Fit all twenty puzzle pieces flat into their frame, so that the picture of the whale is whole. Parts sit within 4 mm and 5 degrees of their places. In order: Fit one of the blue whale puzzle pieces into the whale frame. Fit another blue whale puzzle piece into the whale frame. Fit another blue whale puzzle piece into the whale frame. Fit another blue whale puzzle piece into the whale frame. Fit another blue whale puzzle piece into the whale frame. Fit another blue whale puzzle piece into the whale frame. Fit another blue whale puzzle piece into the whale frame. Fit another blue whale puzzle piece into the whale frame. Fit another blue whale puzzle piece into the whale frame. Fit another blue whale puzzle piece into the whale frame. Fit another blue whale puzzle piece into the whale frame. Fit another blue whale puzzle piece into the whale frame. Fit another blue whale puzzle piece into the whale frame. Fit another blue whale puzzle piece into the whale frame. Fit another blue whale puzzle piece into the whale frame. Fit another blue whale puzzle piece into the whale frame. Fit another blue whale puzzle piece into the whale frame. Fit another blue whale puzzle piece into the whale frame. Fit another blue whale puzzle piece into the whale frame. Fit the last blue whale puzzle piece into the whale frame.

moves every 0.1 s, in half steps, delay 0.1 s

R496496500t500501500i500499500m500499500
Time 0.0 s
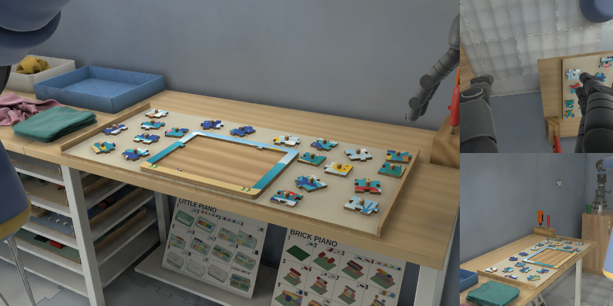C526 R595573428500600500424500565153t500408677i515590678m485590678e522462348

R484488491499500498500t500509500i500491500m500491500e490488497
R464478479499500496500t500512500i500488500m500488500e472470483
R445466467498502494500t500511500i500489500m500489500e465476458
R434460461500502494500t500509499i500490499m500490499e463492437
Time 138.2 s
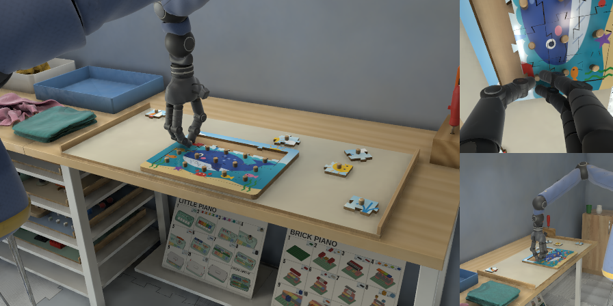C526 R467632555500600500432500427002t500487676i515514678m485508677e521495476

hold
Rt500498500i500502500m500502500
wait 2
Rt500498499i500502500m500503500
hold
Rt500498500i500502501m500503501
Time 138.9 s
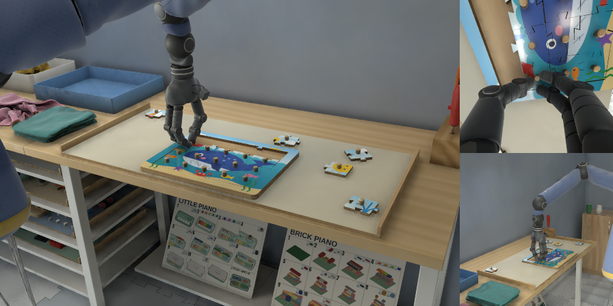C526 R467632555500600500432500427005t500485676i515515678m485511677e521495476

Rt500498501m500503501
R497498499m500503501
hold
Rm500503501
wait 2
R497476499i500501500m500501500e498482494
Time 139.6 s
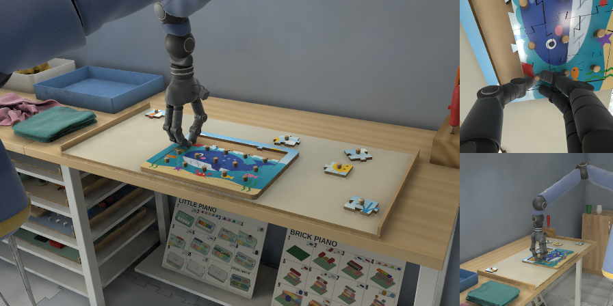C526 R467632555500600500432500427010t500483676i515515678m485515678e521495476

R503456497500504500500i500499500m500499500
R533454485500524500500t500496500i500503500m500504500
R569470472500544500500
R597484463500560500500i500504500
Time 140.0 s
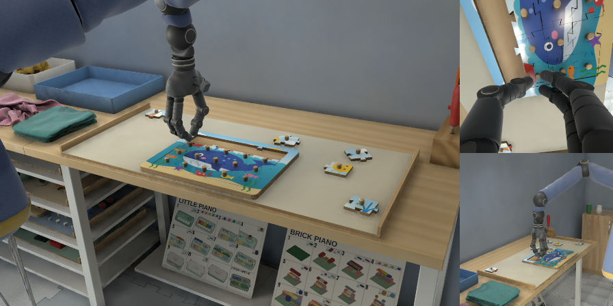C526 R468626554500600500430500429010t500483676i515516678m485515678e523491472

R610494458500570500500e551516419
R616498456500574500500e546516419
R613496455500574500500
R613498455499574498500
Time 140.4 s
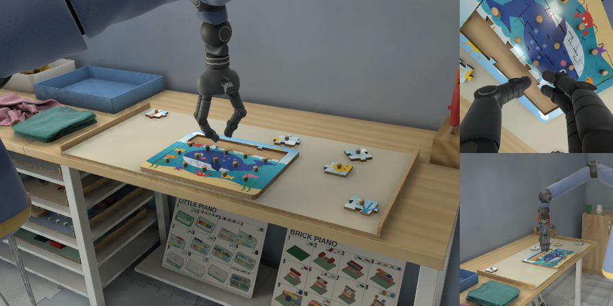C526 R494624544500600501403500476018t500479676i515520678m485520678e533493454

R615498455499574498500e534524425
R616498456497574499500e529520429
R614496457499574498500e526522433
R614496457499574498500e523524436
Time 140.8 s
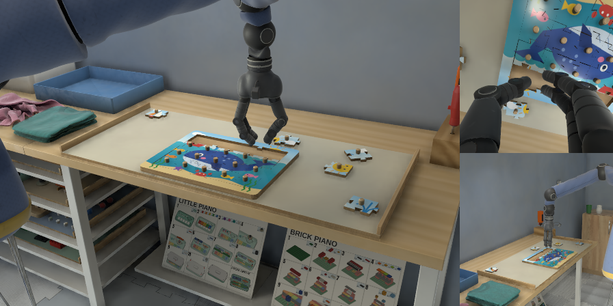C526 R519624534499600500405499531018t500479676i515520678m485520678e541498436

R615498455499574498500e520524439
R615498455499574498500e518526444
R612498456499572498500e514524452
R602504459499566498500e511524462
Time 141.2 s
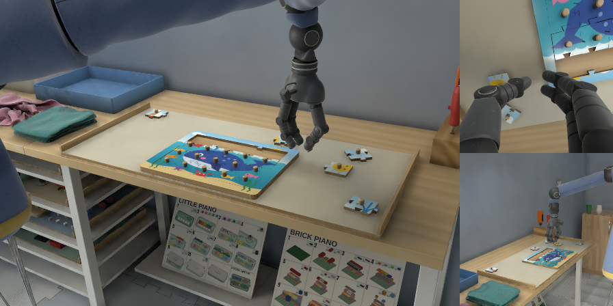C526 R542624526499600500432500573018t500479676i515520678m485520678e546502422

R590510466499558498500e509526473
R560516477499540498500e506522487
R531520486499522498500
R511512496
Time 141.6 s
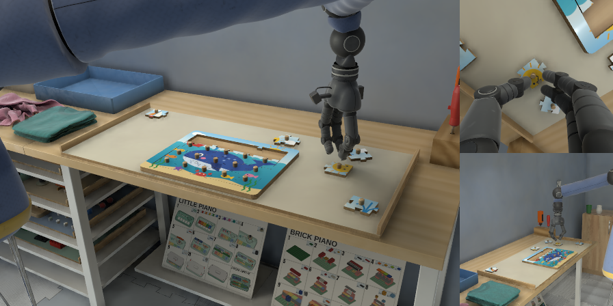C526 R564627517499600500475500597018t500479676i515520678m485520678e548507415

R502502499501502497500
hold
R496496500
hold
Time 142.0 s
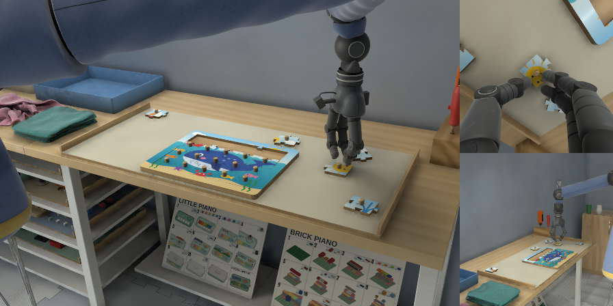C526 R566629516500600500479500598018t500479676i515520678m485520678e548508414

hold
R496504500t500504500i500495500m500494500
R496512500
R496518500t500504500i500495500
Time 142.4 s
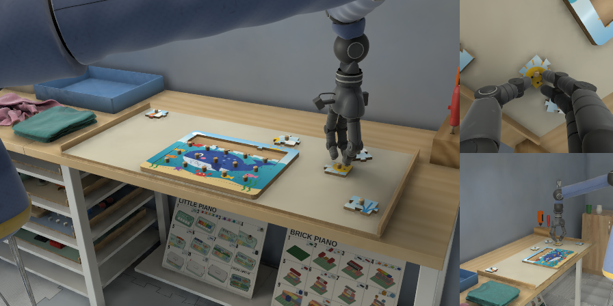C526 R566629516500600500478500598017t500480676i515519678m485519678e548508414

R496516500t500504501i500494500m500494500
R496512500t500504501i500494500m500494500
R497504499t500505500i500494500m500494500
Rt500502499i500498499m500499499
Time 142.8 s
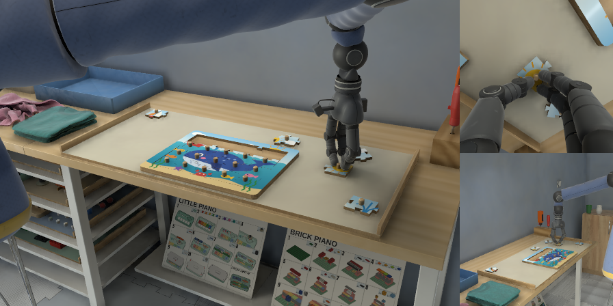C526 R566633516500600500478500598005t500485677i515513679m485511679e548510415

Rt500504498i500496498m500498499
hold
R498500501t500505498i500495498m500498499
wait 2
R497474499
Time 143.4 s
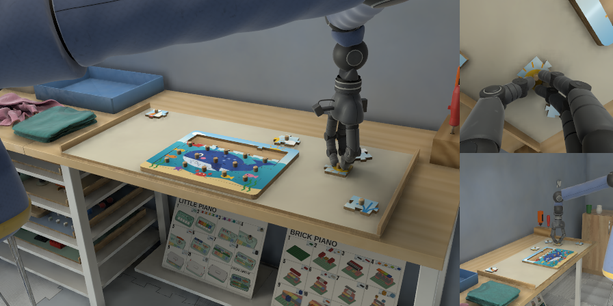C526 R566633516500600500478500598002t500486676i515512678m485508677e548511415

R494450500500496500500
R476446511500476500500e494468507
R457460523500456500500
R441474531499440498500
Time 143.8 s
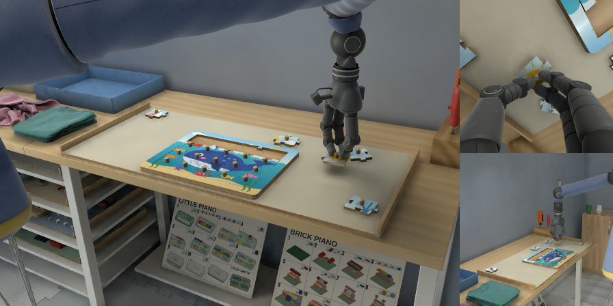C526 R563625518500600501467499594001t500486676i515512678m485507677e548506415

R434486534499430498500
R434492535500428500500e489484540
R434496535499428503500e487482545
R432498534498428501500e487484545
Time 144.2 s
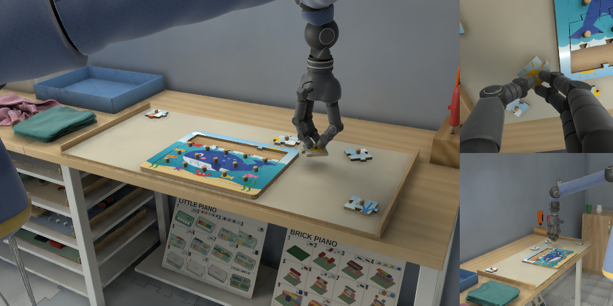C526 R549623525500600500424500566001t500486676i515512678m485507677e545501422

R432496534500428500500e486486544
R432496534500428500500e486488544
R435498533501428502500e485486544
R439504531501434502500
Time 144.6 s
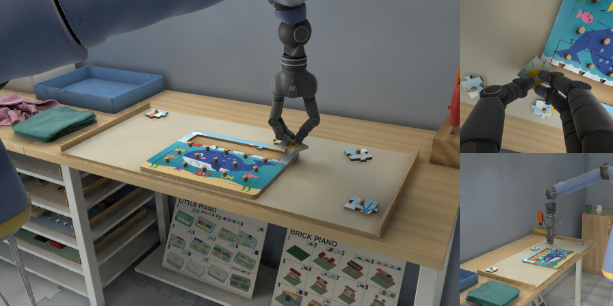C526 R535623533500600500401501516001t500486676i515512678m485507677e542497431

R448508526500444500500
R462510519500460500500
R474510512500476500500
R486508503501488502500
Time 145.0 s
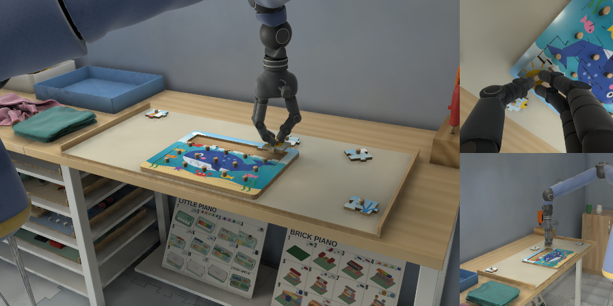C526 R526625538500600500402500479001t500486676i515512678m485507677e539494440

hold
R497496499
hold
hold
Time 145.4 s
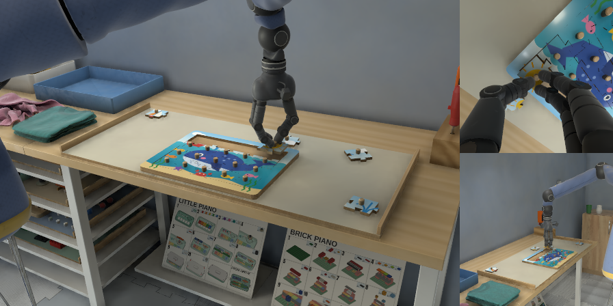C526 R525626538499600500403499476001t500486676i515512678m485507677e539495440

hold
R497500499
R497504499499502498500
R497506499
R497506499500502500500
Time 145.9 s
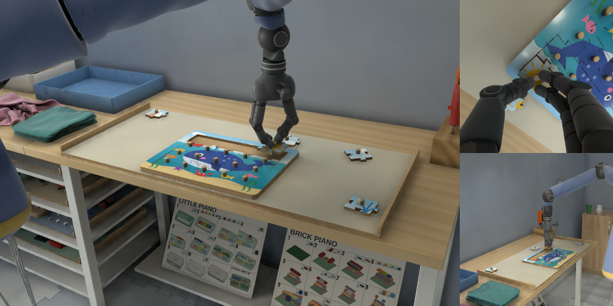C526 R525626538500600500403500476001t500486676i515512678m485507677e539495441

R497508499
R497508499
R497506499
R497504499
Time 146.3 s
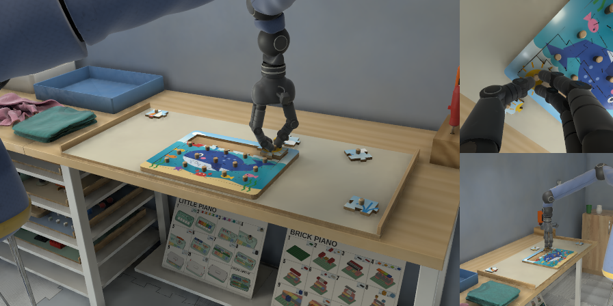C526 R525629538500600500403500477001t500486676i515512678m485507677e540497441

R498504501
R498506501
R497506499
R497506499
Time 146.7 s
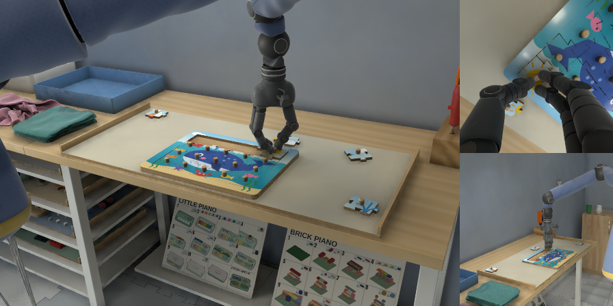C526 R525630538500600500403500477001t500486676i515512678m485507677e540498441

R497504499
hold
hold
Rt500498500i500502500m500502500
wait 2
Rt500498500i500502500m500502500
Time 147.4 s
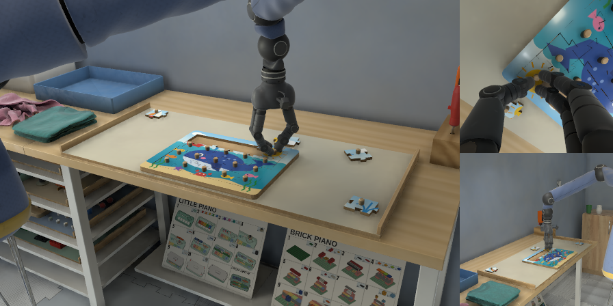C526 R525632538500600500403500477004t500485676i515514678m485509677e540499441

Rm500502500
Rt500498500i500502500m500502500
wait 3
R498474501m500502501e497486499
R500452506500504500500m500501500e494476500
R515452541502524499500t500496500i500504500m500507500e488486524
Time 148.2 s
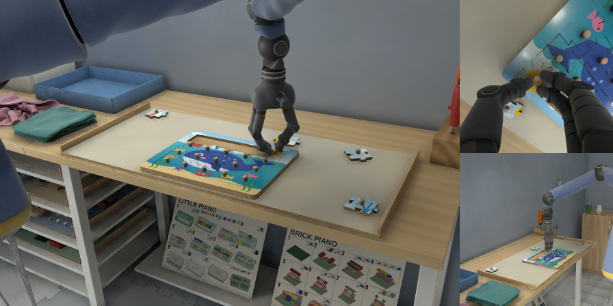C526 R525630538500600500403500477008t500483676i515515678m485511677e540497441

R534470579500546500500m500507500
R545490603499558498500
R545506603499558498500i500502500m500504501
R532518573499542498500t500499501
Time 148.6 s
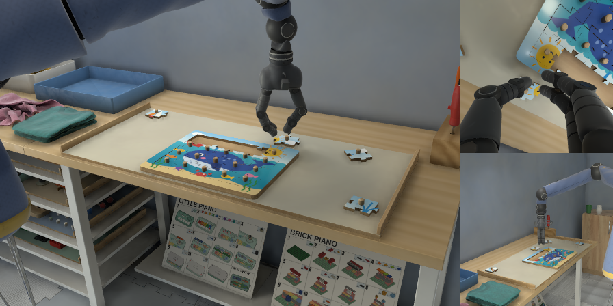C526 R530624550499600500400499500015t500480676i515518678m485517677e536498452

R517524539501524497500
R506514515
R501502502502502499500
hold
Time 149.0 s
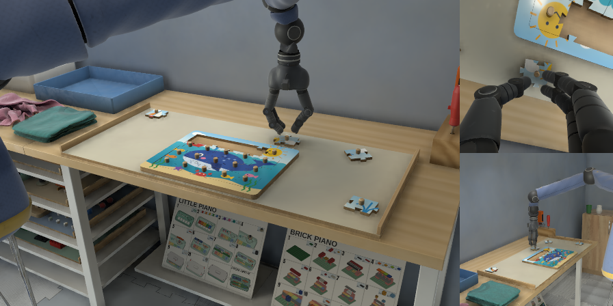C526 R537628563500600499404500528018t500479677i515520678m485519678e533504461

hold
R496506501t500505500i500496500m500496500e496504508
R496514500t500506500i500495500
R497518499t500506500m500495500
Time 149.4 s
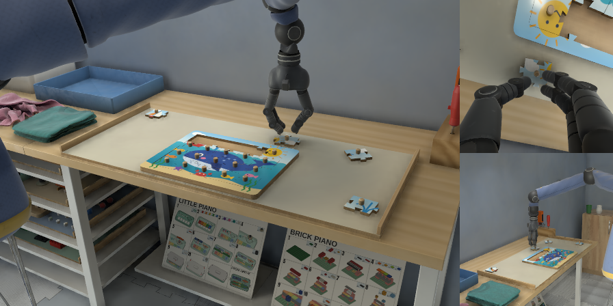C526 R537629563500600500404500528017t500479677i515519678m485519678e533504461

R499518496t500506500i500495500m500495500
R497512499t500506500i500495500m500495500
R497504499t500506500i500495500m500495500
Rt500500499i500500499m500495500
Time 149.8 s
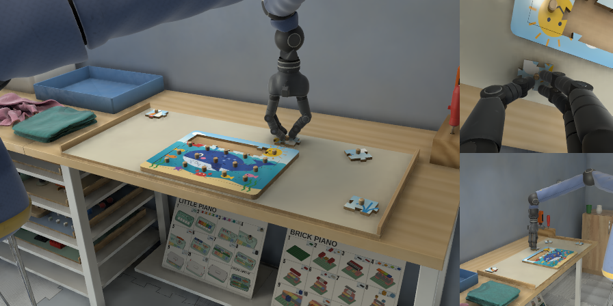C526 R537633563500600500404500528006t500486677i515514678m485514678e533506462

Rt500499499i500500499m500495500
Rt500504498i500496498m500499499
Rt500507498i500494499m500499499
hold
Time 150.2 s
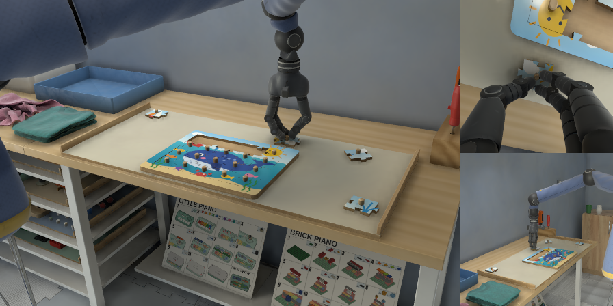C526 R537633563500600500404500528002t500487676i515515678m485508678e533506462

hold
R496474500
R495452498500496500500
R491450493500474500500t500504499
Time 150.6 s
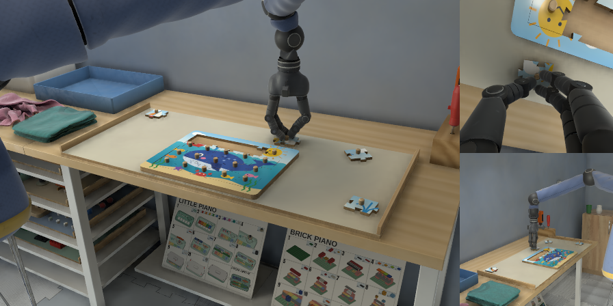C526 R537632563500600500404500528000t500489676i515515679m485508677e533505461

R482464486500448500500
R476478481500432500500e493464494
R476486481500424500500
R475490479500420500500
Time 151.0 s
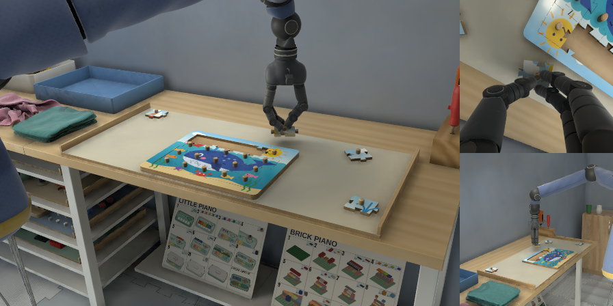C526 R535624561500600500400500502000t500489677i515515679m485508677e532497459

R474492478500420500500e501486491
R474492478500420500500e508502486
R475494479500420500500e503494490
R475498479498420501500e503496490
